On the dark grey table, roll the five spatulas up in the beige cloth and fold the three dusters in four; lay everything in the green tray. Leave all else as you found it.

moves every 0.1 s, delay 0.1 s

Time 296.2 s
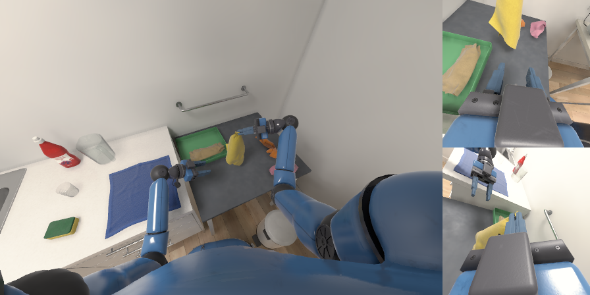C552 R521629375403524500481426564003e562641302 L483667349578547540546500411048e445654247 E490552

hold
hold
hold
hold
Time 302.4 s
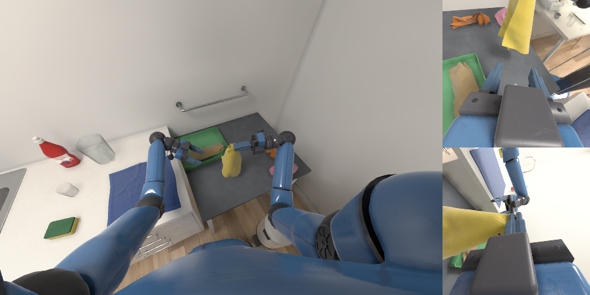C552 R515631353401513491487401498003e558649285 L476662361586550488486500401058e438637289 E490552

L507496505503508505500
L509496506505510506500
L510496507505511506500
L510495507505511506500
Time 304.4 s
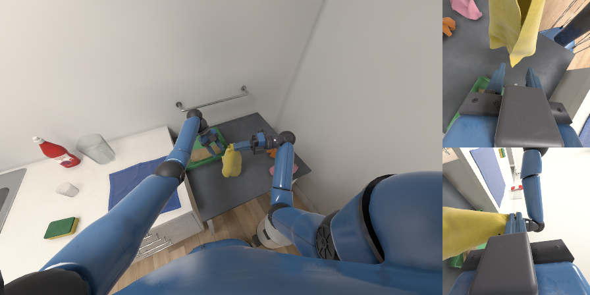C552 R515631353401513491487401498003e558649285 L498663369550579464431510428046e457614311 E490552

L504505498
L505508497
L506510497
L507511496
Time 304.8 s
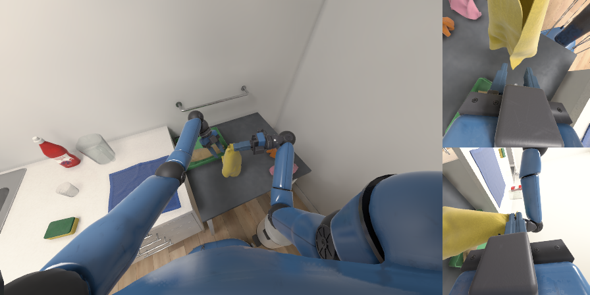C552 R515631353401513491487401498003e558649285 L500666368550579464431510428038e458614311 E490552

L507510496501500499500
L507510497
L507510497
L505508497
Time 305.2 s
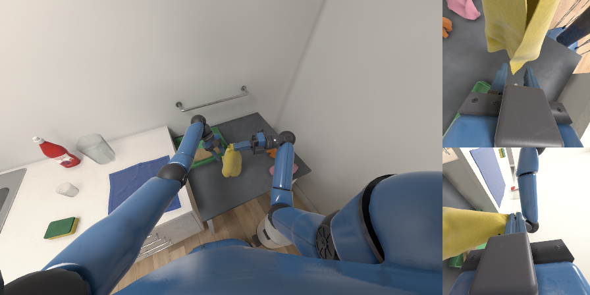C552 R515631353401513491487401498003e558649285 L503671367550579464431511428038e459615309 E490552

L503506498
L502503499
hold
hold
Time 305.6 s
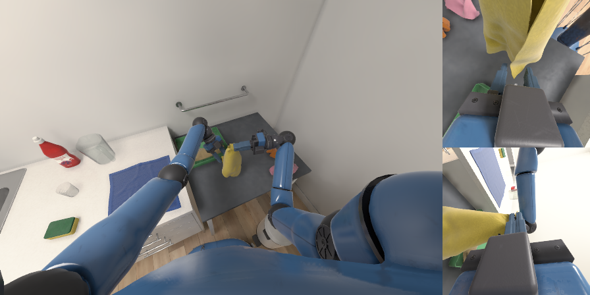C552 R515631353401513491487401498003e558649285 L504673366550579464431511428038e460616309 E490552

L500499500500500500496
hold
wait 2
L500500500500500500496
hold
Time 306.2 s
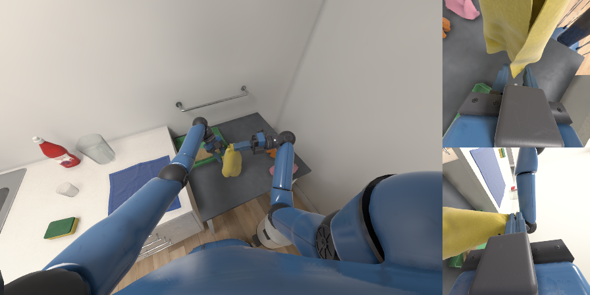C552 R515631353401513491487401498003e558649285 L504673366550579464431511428030e460616309 E490552

L500499499500500500496
hold
L500500500500500500496
hold
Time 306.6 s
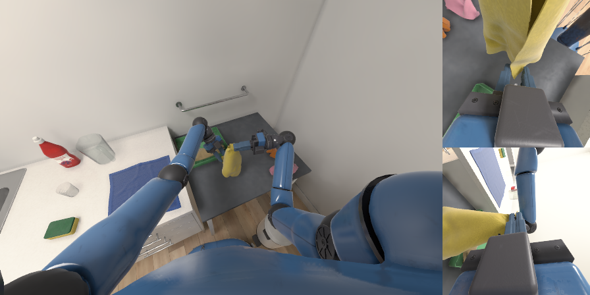C552 R515631353401513491487401498003e558649285 L505673366550579464431511428022e460616309 E490552

L500500500500500500496
hold
L500499499500500500496
hold
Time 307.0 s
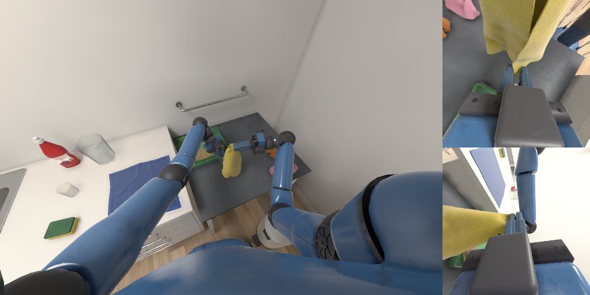C552 R515631353401513491487401498003e558649285 L505673366550579464431511428014e460616309 E490552

L500500500500500500496
hold
L500500500500500500497
hold
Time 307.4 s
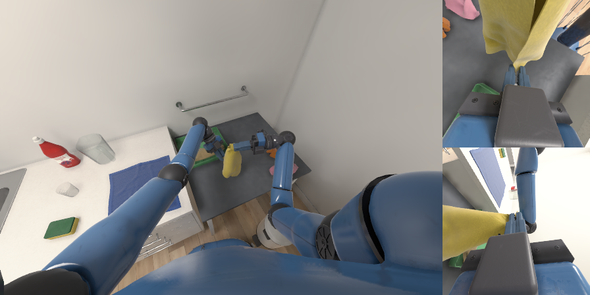C552 R515631353401513491487401498003e558649285 L505673366550579464431511428005e460616309 E490552

L500499500500500500497
hold
hold
L500500499
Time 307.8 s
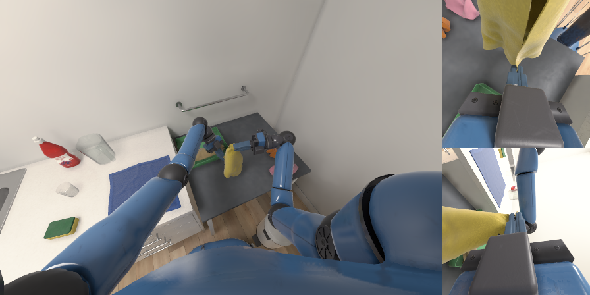C552 R515631353401513491487401498003e558649285 L505673366550579464432511428002e460616309 E490552

hold
L500500500500500500505
hold
hold
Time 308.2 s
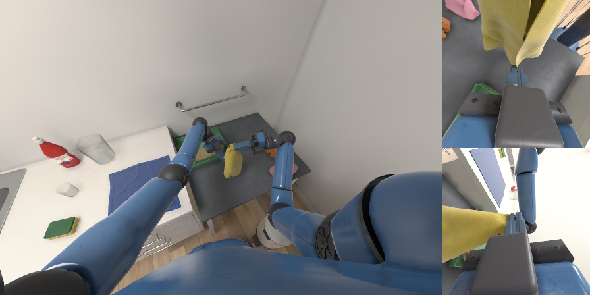C552 R515631353401513491487401498003e558649285 L505673366550579464432511428002e460616309 E490552

hold
hold
hold
hold
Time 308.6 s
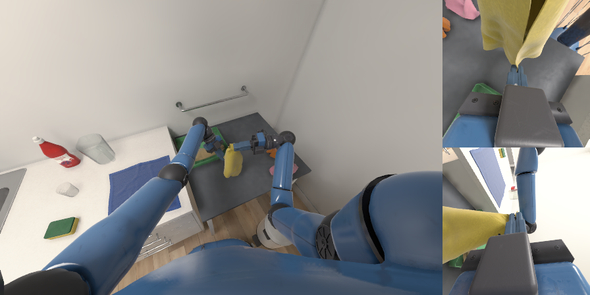C552 R515631353401513491487401498003e558649285 L505673366550579464432511428002e460616309 E490552

hold
hold
hold
hold
hold
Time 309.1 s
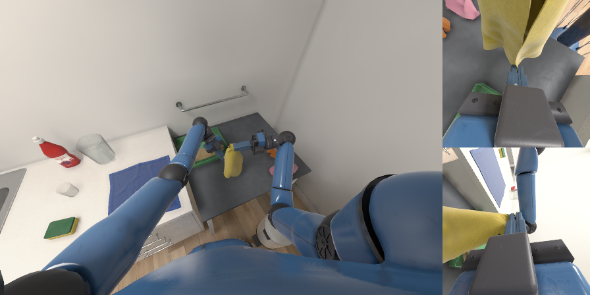C552 R515631353401513491487401498003e558649285 L505673366550579464432511428002e460616309 E490552

hold
hold
hold
hold
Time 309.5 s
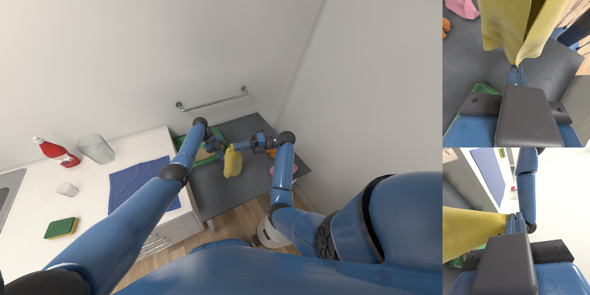C552 R515631353401513491487401498003e558649285 L505673366550579464432511428002e460616309 E490552

hold
hold
hold
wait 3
R501500501498503500500 L498499500501498501500
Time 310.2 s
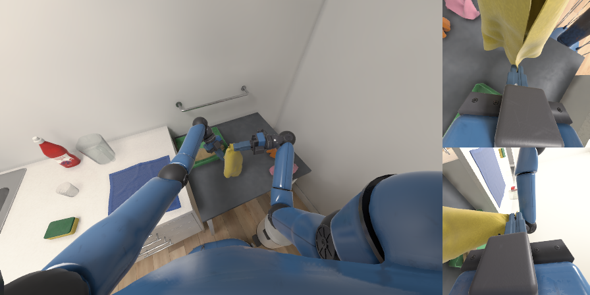C552 R515631353401513491487401498003e558649285 L505673366550579464432511428002e460616309 E490552

R501500502495505501500 L495498500503496502500
R502501504492507502500 L493498499504494503500
R502501505490509502500 L491497500504492504500
R503501505490510502500 L490496500505491504500
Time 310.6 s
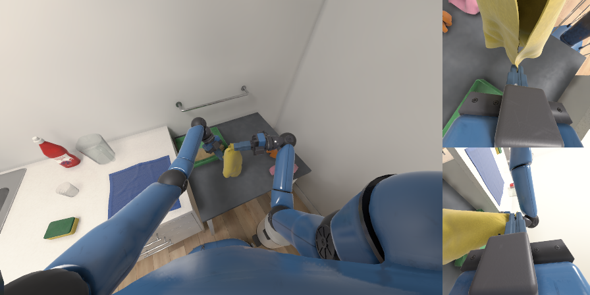C552 R516631355401512497488401507003e558650282 L503672366550581470435512425002e459621305 E490552

R503501506490510502500 L490496500505490504500
R503502507489510502500 L491497500505490505500
R502502506489510502500 L491497501505491505500
R502502506489510503500 L491496501505491504500
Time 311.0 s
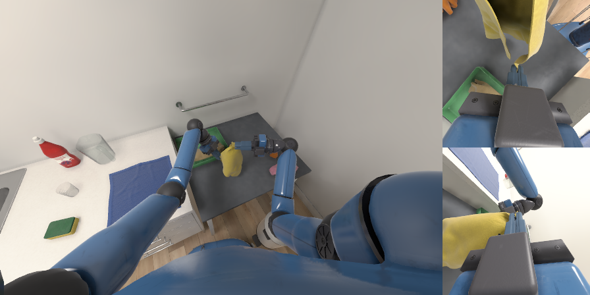C552 R517632358401509510493403524003e557651278 L498671366547587484446514417002e457630298 E490552

R502502506490510503500 L491496501505491504500
R502503506490509502500 L491496500505491504500
R502503505489509502500 L491496499504491505500
R501503506489510502500 L491496500504491505500
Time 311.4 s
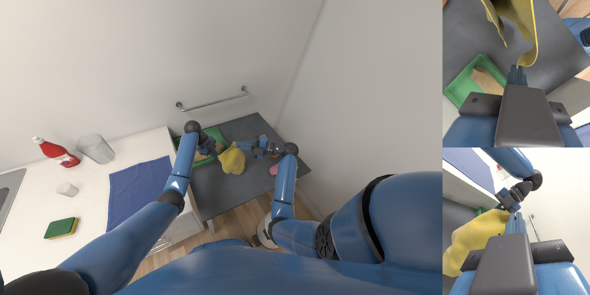C552 R518633360403508523502408540003e556653273 L494669367543590497457517411002e456635292 E490552

R501504506489510502500 L492496500505491504500
R501503505490510502500 L492495500505491504500
R501503505489510503500 L491495500505491505500
R501504505489510503500 L491496500505491505500
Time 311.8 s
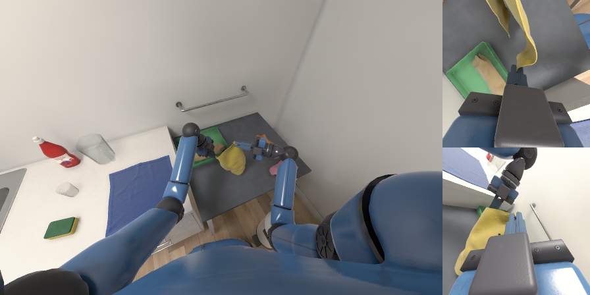C552 R518635363407510536512416553003e555654268 L490667367536593509469521407002e455638287 E490552

R501505505489510502500 L492496500505491504500
R501504506490510502500 L492496500505491504500
R500504506490509502500 L492495499505491505500
R500505505489509502500 L493495499505491505500
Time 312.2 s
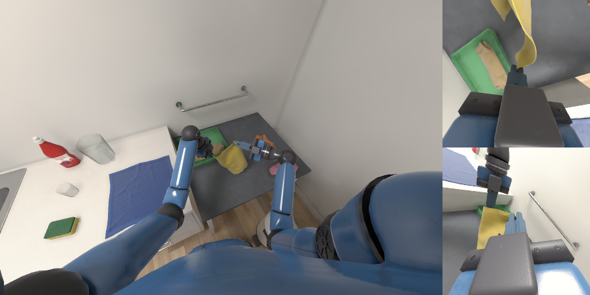C552 R519636366413514548524427564003e554654263 L487665367528594521480527406002e455641282 E490552

R500505505489510502500 L493496500505491504500
R500505505490510502500 L492496500505491504500
R499506505489510502500 L492496499505491505500
R499506505489510502500 L493495499505491505500
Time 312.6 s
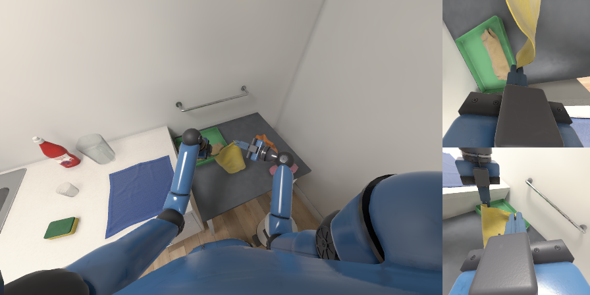C552 R519639368421520558536439570003e553654260 L483664367518593531491533406002e456643278 E490552

R500505505490510503500 L493495499505490504500
R499505505490510503500 L493496499505490504500
R499506505489510502500 L493496500505491505500
R498507505489509502500 L494495500505491505500
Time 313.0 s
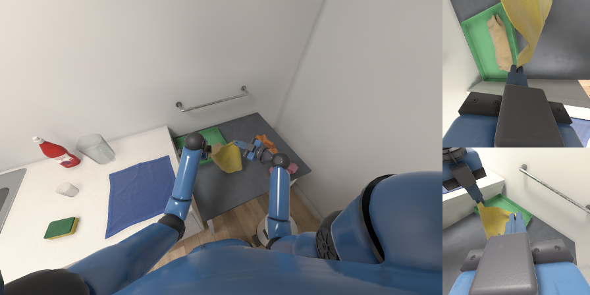C552 R519641370429527565549452573003e552654258 L480662366506591540502540408002e457645275 E490552

R499507506489509502500 L494495499505491504500
R499506505489510502500 L494496499505491504500
R498506505489510502500 L494496499505491505500
R497507505489510502500 L494495499505491505500
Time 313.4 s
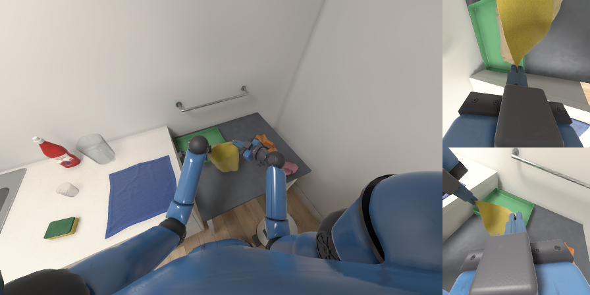C552 R518645373438536570561466572003e552654258 L477660366494588547512547413002e458646272 E490552

R497507505489510502500 L494495499505491504500
R498507505490510502500 L495495499506491504500
R498507505490510502500 L495496499505490505500
R497507504489510503500 L495496498505490505500
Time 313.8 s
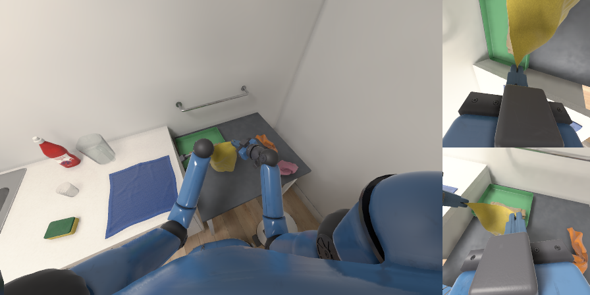C552 R517648375448546572573480566003e552654260 L475658366481583552520555419002e459647270 E490552

R496507505489509503500 L495495499505491505500
R496507505489509502500 L496495499505491504500
R496507504489509502500 L496495499505491504500
R497506504491508502500 L497496499504493504500
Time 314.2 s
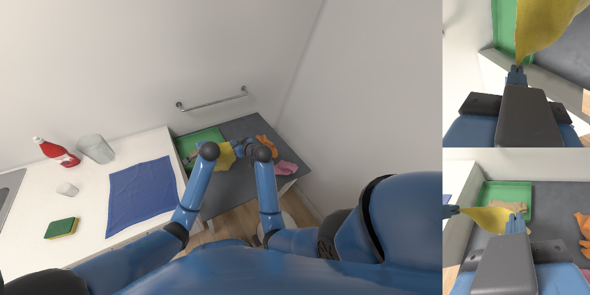C552 R515651377456556570582493557003e550654265 L473656365468577555527563427002e461647269 E490552

R498504503494506501500 L498498499503495503500
R499502501
hold
L500499499
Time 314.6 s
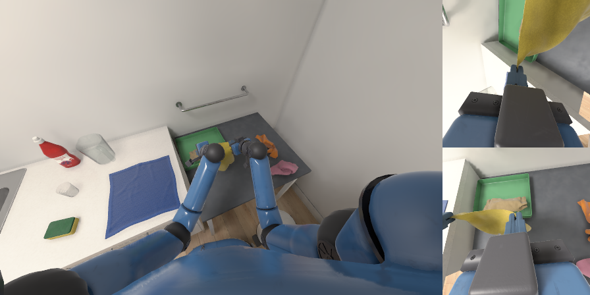C552 R514653379461562568587500550003e549653268 L472655365460573555530567432002e462647268 E490552

hold
hold
hold
hold
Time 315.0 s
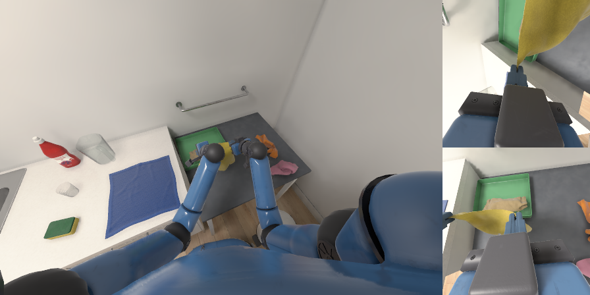C552 R514653379461562568587500550003e549653268 L472655365460573555530567432002e462647269 E490552

hold
hold
hold
hold
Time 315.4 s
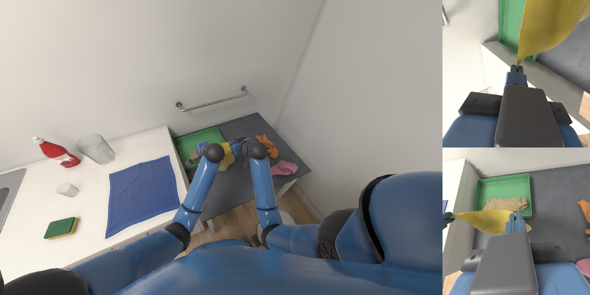C552 R514653379461562568587499550003e549653268 L472655365460573555530567432002e462647269 E490552

hold
hold
hold
hold
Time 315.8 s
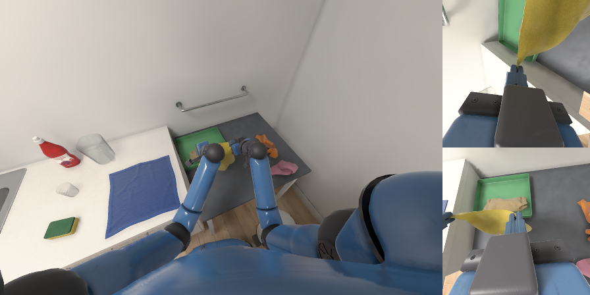C552 R514653379461562568587499550003e549653268 L472655365460573555530567432002e462647269 E490552

hold
hold
hold
hold
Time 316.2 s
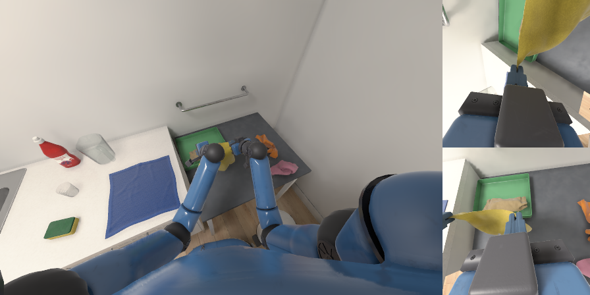C552 R514653379461562568587499550003e549653268 L472655365460573555530567432002e462647269 E490552

hold
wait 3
R501503496 L501503497
R502506493 L501507493
R503510489500500501500 L503511488
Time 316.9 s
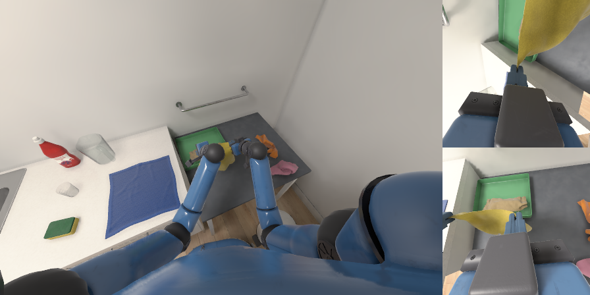C552 R514654378461562568587500550003e550654267 L472655364460573555530567432002e462647268 E490552

R505513485 L504513485500499499500
R506513483499500500500 L505514484
R507513483 L506513483499500499500
R507513483499500499500 L507512483
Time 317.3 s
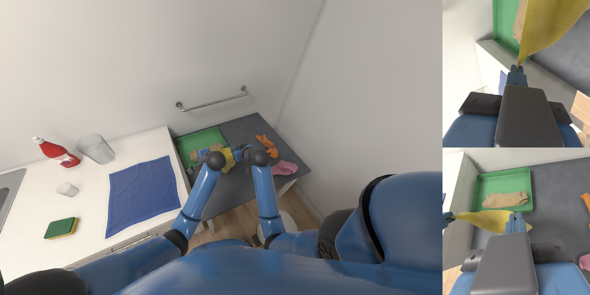C552 R516659372461562568587500550003e551654260 L473661358460574555531567432002e461649262 E490552

R507512483498500499500 L507512483498500499500
R507512483 L507513483
R507512483499500499500 L507513483498500499500
R506513483498500499500 L507513483
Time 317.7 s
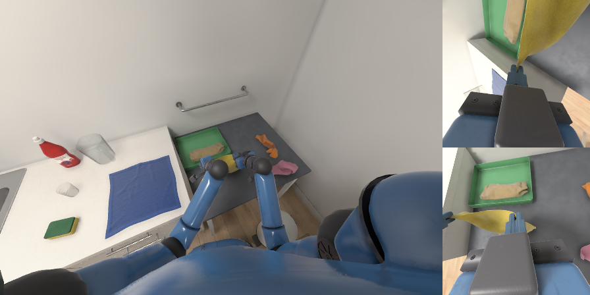C552 R520664365461564567587500550003e552654251 L476666351461575553531565431002e459651257 E490552

R506513483 L507513483498500499500
R507513483499500499500 L507513483
R507513484499500499500 L507513483498500499500
R506513484498500499500 L506514484
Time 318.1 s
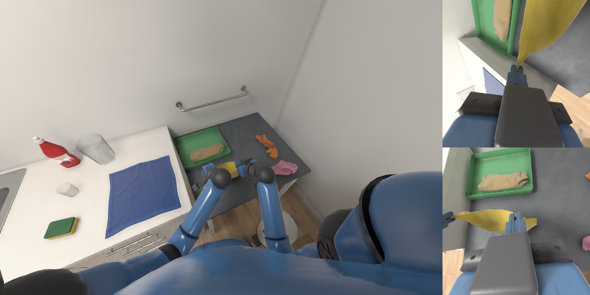C552 R522670357462566565587500550003e553654242 L480672343462577551532563429002e457652252 E490552

R506513483 L506514484499500499500
R507513483498500499500 L507514483498500499500
R507514484 L507513483
R507514484499500499500 L506513484498500499500
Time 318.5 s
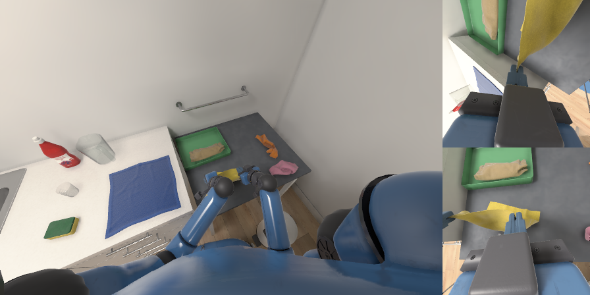C552 R525676350463568564587500550003e554652234 L483678336463579549532561427002e455653247 E490552

R506514483498500499500 L507513484498500499500
R506513484498501499500 L507514484498499499500
R507513484498501499500 L506514483498500499500
R507514484498500499500 L506514483498500499500
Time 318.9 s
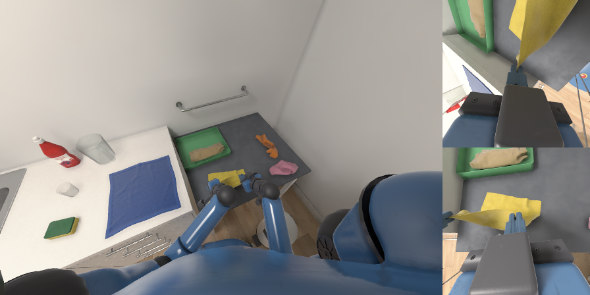C552 R528682343464570562587500550003e553650227 L486685329464580547533558426002e453654244 E490552

R506514484498500499500 L507514484498500499500
R506514483498500499500 L507514484498500499500
R507513484 L507513484498500499500
R505510488499500499500 L505511487
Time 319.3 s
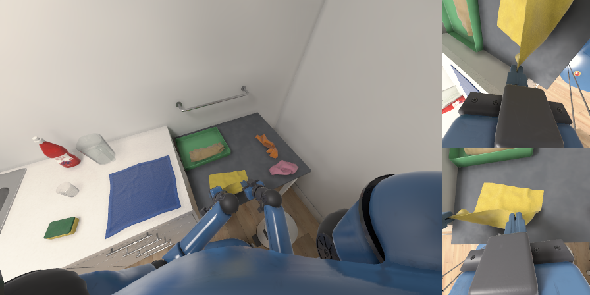C552 R531689335465572560587500550003e552648220 L488691321465582545534556424002e451654241 E490552

R504507491 L503508491
R502504495499500500500 L502504495499500499500
L501501499
hold
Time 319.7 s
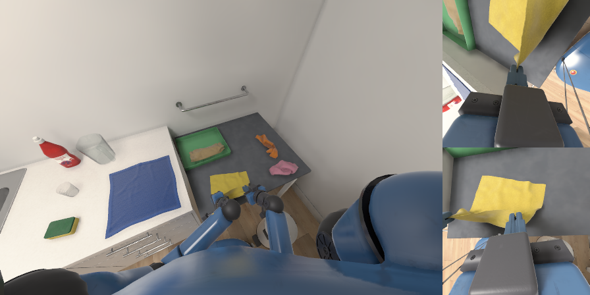C552 R533692331466573559587500550003e551646217 L490695317466583544534554423002e450654240 E490552

hold
hold
hold
R500499503498501499500 L500499504499501500500
R499499507496502498500 L499498508498502499500
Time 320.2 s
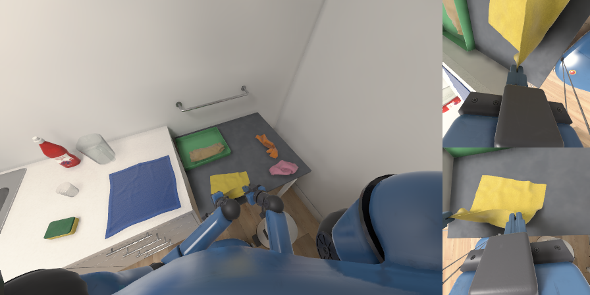C552 R533692331466573559587500550003e551646217 L490695317466583544534554423002e450654240 E490552

R499499511494504498500 L498498513496502498500
R498498514493505498500 L498497517495503498500
R498498515492505497500 L498497518494504498500
R498499515492504497500 L498497518494504497500
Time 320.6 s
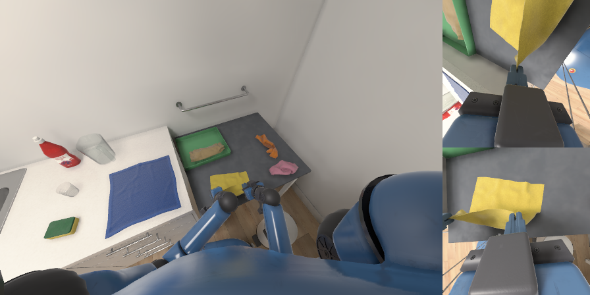C552 R532692336471579555589502545003e554649224 L490694323469586540532549419002e452654243 E490552

R498500515492504497500 L498499517494503497500
R498502515492505497500 L498502517495503498500
R498504514492505497500 L497503518495504498500
R499504514492505497500 L497503517494504497500
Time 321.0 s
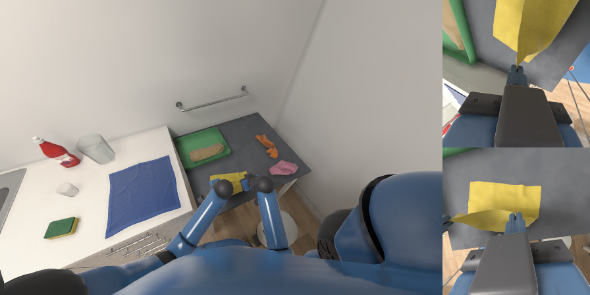C552 R531692342478586546592502539003e554653237 L489694330475591534530540413002e455653248 E490552

R498505515492505497500 L498503517494504497500
R498506515492505498500 L498505517495504498500
R498507514492504498500 L498506517495504498500
R498508513492504497500 L498506517495503498500
